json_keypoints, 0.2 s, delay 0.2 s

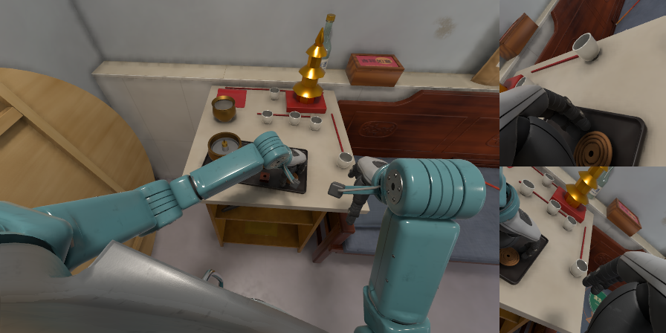R 397 -102 191, 0 0 -100, 100 0 0, 96, tips 15 -12 123, 21 106 124, 4 106 125. L 520 40 28, 0 0 -100, -91 42 0, 59, tips 15 -9 124, 24 -84 125, 6 -84 125. Base. Camera 104 26 588, 57 21 -79, 35 -94 0
{"right": {"points": [397.1, -101.7, 310.7, 339.1, -101.7, 190.7, 455.1, -101.7, 190.7], "thumb": [15.0, -12.0, 123.1], "index": [21.2, 105.6, 124.3], "middle": [4.0, 106.3, 125.3]}, "left": {"points": [519.5, 39.4, 147.7, 483.5, 56.5, 27.7, 555.6, 23.1, 27.6], "thumb": [15.1, -9.4, 124.5], "index": [24.2, -83.5, 124.9], "middle": [6.4, -84.1, 125.2]}, "base": [0.0, 0.0, 0.000]}

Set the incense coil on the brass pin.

{"right": {"points": [397.2, -101.6, 310.5, 339.2, -101.6, 190.5, 455.2, -101.6, 190.5]}, "left": {"points": [519.4, 39.4, 144.5, 488.2, 54.3, 24.5, 550.8, 25.2, 24.5], "thumb": [15.1, -15.4, 124.5], "index": [24.2, -77.5, 124.9], "middle": [6.4, -79.1, 125.2]}, "base": [-0.2, 0.0, 0.000]}
